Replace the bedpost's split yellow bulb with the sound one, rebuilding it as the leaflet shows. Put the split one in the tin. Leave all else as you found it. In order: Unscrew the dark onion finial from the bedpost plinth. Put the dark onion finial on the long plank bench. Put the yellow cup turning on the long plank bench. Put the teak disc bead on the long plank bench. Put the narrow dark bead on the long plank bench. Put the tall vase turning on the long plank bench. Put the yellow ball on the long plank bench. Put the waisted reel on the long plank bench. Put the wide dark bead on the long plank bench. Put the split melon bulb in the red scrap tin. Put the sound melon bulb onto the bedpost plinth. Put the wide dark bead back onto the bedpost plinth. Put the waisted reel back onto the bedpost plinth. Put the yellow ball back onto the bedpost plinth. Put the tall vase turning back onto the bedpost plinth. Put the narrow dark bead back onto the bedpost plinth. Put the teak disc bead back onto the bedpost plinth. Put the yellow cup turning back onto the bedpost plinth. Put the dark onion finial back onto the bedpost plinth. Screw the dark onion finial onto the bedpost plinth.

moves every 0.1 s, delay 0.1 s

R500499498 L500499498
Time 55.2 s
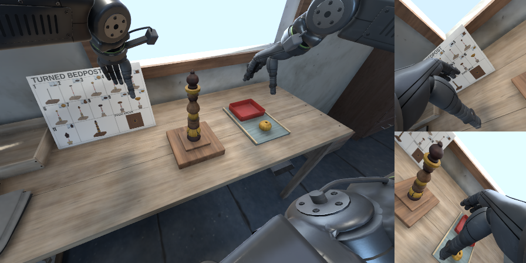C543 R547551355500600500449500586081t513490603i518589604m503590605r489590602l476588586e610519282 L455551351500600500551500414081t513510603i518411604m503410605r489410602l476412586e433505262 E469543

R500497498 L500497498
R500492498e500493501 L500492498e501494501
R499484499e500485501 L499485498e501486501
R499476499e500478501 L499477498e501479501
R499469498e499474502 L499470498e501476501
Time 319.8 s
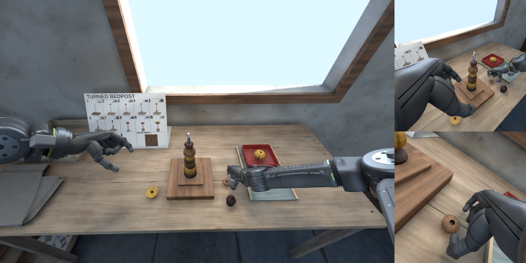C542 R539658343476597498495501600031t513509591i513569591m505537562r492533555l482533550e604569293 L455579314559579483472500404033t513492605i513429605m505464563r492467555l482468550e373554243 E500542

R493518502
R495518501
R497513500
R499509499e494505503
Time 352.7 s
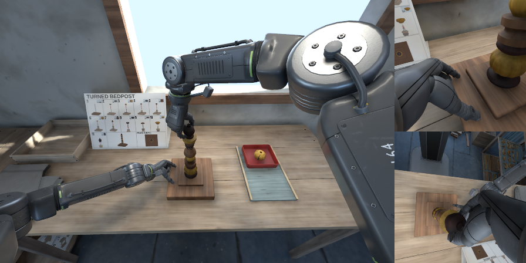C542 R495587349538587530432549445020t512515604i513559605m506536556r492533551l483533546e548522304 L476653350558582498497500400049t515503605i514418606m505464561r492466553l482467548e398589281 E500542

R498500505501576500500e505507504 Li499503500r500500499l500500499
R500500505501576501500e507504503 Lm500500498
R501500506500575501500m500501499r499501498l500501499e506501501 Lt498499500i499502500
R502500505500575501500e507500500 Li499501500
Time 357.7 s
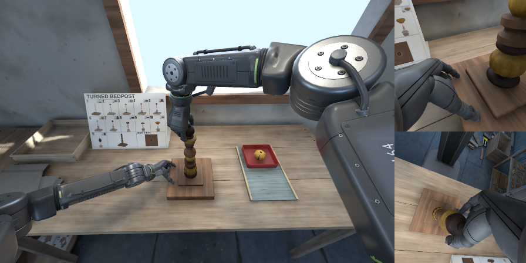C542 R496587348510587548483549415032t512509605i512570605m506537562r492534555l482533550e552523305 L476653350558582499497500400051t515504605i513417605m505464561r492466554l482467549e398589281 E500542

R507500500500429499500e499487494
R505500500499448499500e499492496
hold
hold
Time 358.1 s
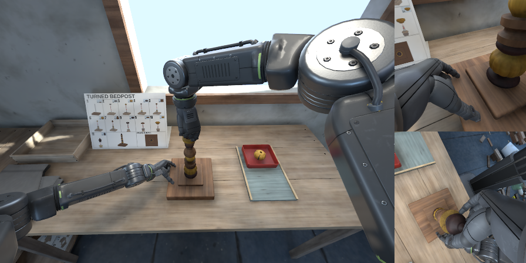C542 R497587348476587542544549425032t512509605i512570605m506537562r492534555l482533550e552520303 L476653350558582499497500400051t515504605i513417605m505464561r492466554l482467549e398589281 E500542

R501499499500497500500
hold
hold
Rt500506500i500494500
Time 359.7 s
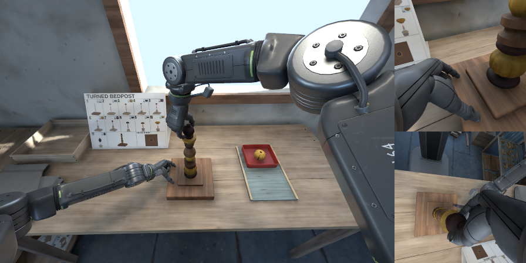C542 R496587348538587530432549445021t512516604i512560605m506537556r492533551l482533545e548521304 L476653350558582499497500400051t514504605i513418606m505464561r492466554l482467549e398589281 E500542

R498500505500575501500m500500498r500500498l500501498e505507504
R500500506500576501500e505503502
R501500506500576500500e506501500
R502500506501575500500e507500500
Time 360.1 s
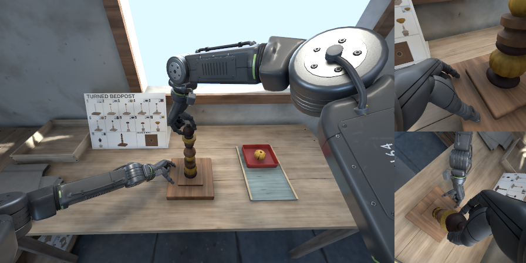C542 R495587349548587491414549516021t512516604i512560605m506537554r492533549l482534544e550523305 L476653350558582498497500400051t514504605i513417605m505464561r492466554l482467549e398589281 E500542

R504500506501575500500m500501499r500501499l500501499e507498499
R505499505501575501500e507496499
R506499504501576501500e507494498
R507499502501576501500e505492497
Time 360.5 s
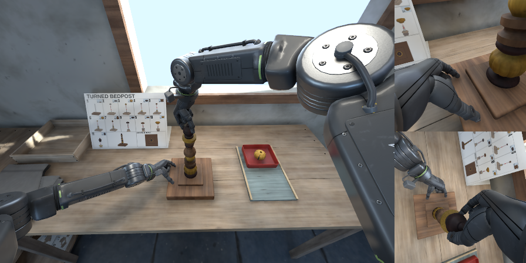C542 R496587350525587458456549575021t513515604i512560605m506538553r492534548l482535543e553521304 L476653350558582498497500400051t515504605i513417605m505464561r492466554l482467549e398589281 E500542

R508500501501575500500r499501499
R508500500500575500500e500491495
R508500498500575500500
R508500497500576500500
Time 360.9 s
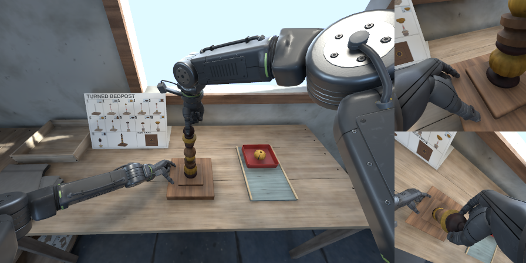C542 R497587350484587454528549583021t512515604i512560605m506538553r491535547l482535543e553518302 L476653350558582498497500400051t515504605i513417605m505464561r492466554l482467549e398589281 E500542

R507499495501576500500e495492495
R506500494500576500500e492492495
R505500493500575500500
R504500493500575500500
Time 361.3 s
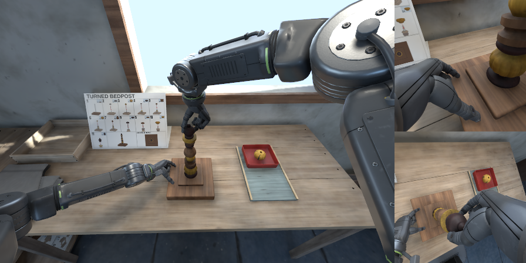C542 R497587349453587487584549524021t513515604i512560605m506538553r491535547l482535543e551514300 L476653350558582498497500400051t515504605i513417605m505464561r492466554l482467549e398589281 E500542

R502499493500571499500e489498498
R502499494500552499500
hold
hold
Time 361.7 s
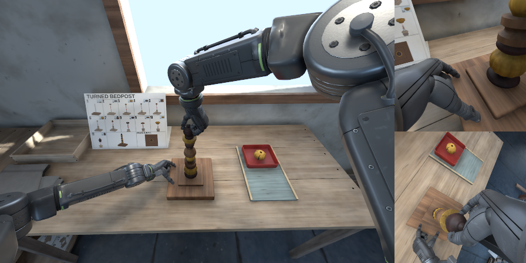C542 R497587349453588513585548477021t512515604i512560605m506538553r491535547l482535543e549513299 L476653350558582499497500400051t515504605i514418606m505464561r492466554l482467549e398589280 E500542

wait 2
R501500499
Rt501509499i501492499r500501500
R501499499t500499500i500499500r500500499
R502499500500487500500i500501500r500499500
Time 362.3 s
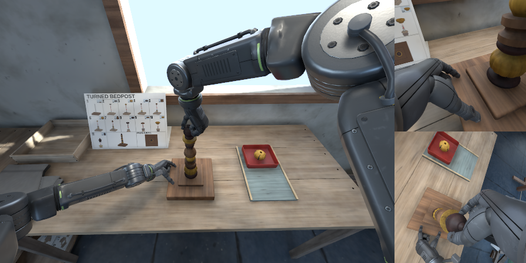C542 R497587349454588514584548475022t512515604i512561605m506538553r491535547l482535543e549513299 L476653350558582498497500400051t515504605i514418606m505464561r492466554l482467549e398589281 E500542

R502499502500465500500t500499500i500501500r500499500
R501500504500444500500t500499500i500502500e513510507
R501500505500431500500t500498500i500503500r500501500e514512508
R499500505500427500500t500494500i500507500m500499503r500500503l500499501e513514508
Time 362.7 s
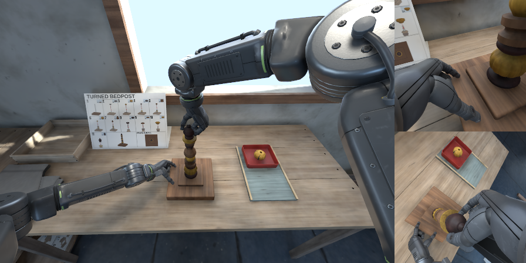C542 R497587349452588494587548511025t513513605i512563605m506538553r491534547l482535543e552515301 L476653350558582498497500400051t515504605i514418606m505464561r492466554l482467549e398589281 E500542

R498500505500425500500t500495500m500498506r500499503l500499504e512516509
R497499504500425500500t500498500m500498506r500499506e510517509
R496499503500425500500m500500505e508518509
R495500501500425500500m500501504r500500502l501499503e506519509
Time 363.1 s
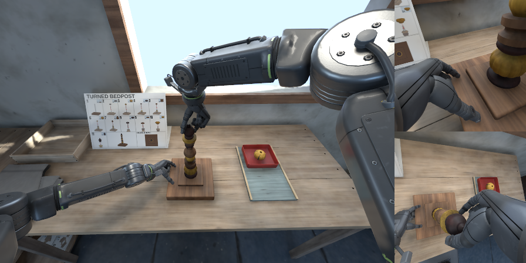C542 R497587350473587460549549572031t512508605i512569605m506536559r492533552l482534546e556520304 L476653350558582499497500400051t515504605i514418606m505464561r492466554l482467549e398589281 E500542

R495500500500425500500r500500502e503520509
R495500499500425500500l501499502e501521509
R495500497500425500500r500500502e499521508
R495500496500425500500l500500501e497518506
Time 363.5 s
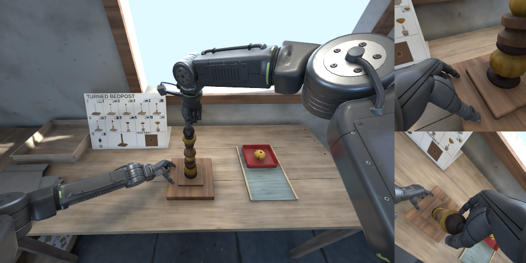C542 R496587350518587455469549582032t512509605i512569605m506537562r492533555l482532549e556527306 L476653350558582499497500400051t515504605i514418606m505464561r492466554l482467549e398589281 E500542

R496500495500425501500e494512504
R497499494500425501500e492507503
R498500494500425500500e491504501
R500499493500424500500e491500500
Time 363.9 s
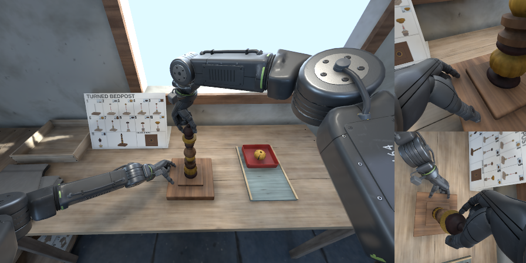C542 R495587349546587483418549530032t512509605i512569605m506537562r492533555l482533550e554529307 L476653350558582499497500400051t515504605i513418606m505464561r492466554l482467549e398589281 E500542

R501500493500424500500e491496498
R502499493500424500500e491493497
R503500493500425500500e493493497
R505499494500425500500e495493497
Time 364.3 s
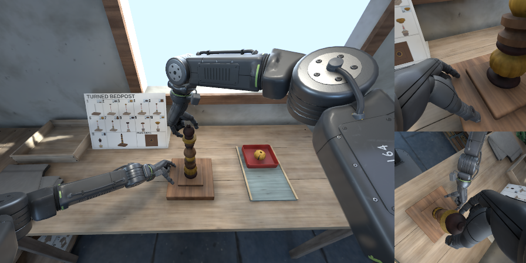C542 R496587348542587524424549457032t512509605i512569605m506537562r492533555l482533550e552527307 L476653350558582499497500400051t515504605i513418606m505464561r492466554l482467549e398589281 E500542

R506499495499425500500e496492496
R507500496499425500500e497490495
R507500497500425500500e499490496
R507500498500425500500e500489495
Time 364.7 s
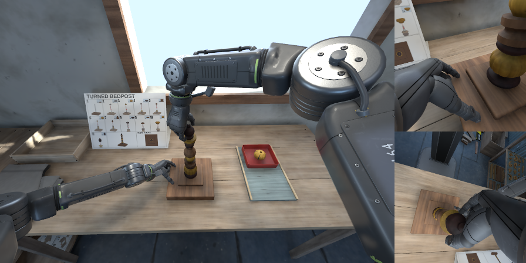C542 R496587348509587548483549414032t512509605i512569605m506537562r492533555l482533550e552524305 L476653350558582499497500400051t515504605i513418606m505464561r492466554l482467549e398589281 E500542

R507499500500425500500e500488495
R507499500500437499500e500490495
R504499500500460499500e499494497
hold
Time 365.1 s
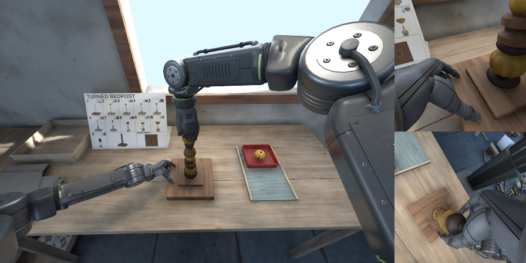C542 R497587348477587543540549423032t512509605i512569605m506537562r492533555l482533550e552520303 L476653350558582499497500400051t515504605i513418606m505464561r492466554l482467549e398589281 E500542

hold
hold
hold
R502499499t500503500i500497500
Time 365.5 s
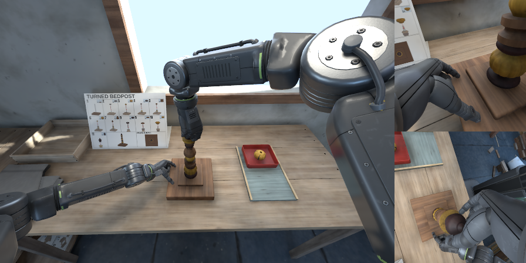C542 R497587348474587541548549427032t512509605i512569605m506537562r492533555l482533550e552520303 L476653350558582499497500400051t515504605i513418606m505464561r492466554l482467549e398589281 E500542

Rt500508500i500492500
Rt500512500i500488500
R501500499500504500500t500511500i500488500
R499501498500524500500t501502499i501499499e494500499
R497501497500547501500t501508498i502493498m500500499r500501498l500501499
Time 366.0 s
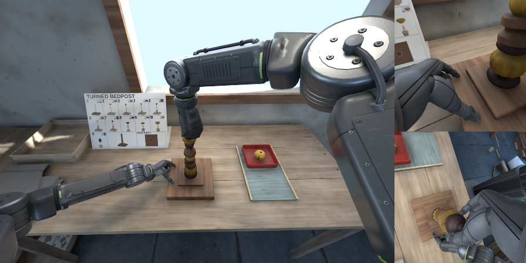C542 R497587348475587542546549426022t512514605i512561606m506537562r492533555l482533550e552520303 L476653350558582499497500400051t515504605i513418606m505464561r492466554l482467549e398589281 E500542

R495501498500564501500t502515497i502488497m500500497r500500497l501500498e487498498
R494500499500571501500t502517497i501487497l501500498e490502500
R495499500500574500500t503518496i501485496m500500497r500500498l501500498e494507503
R495500501500575500500m500500497r500500498l500500498e499511505
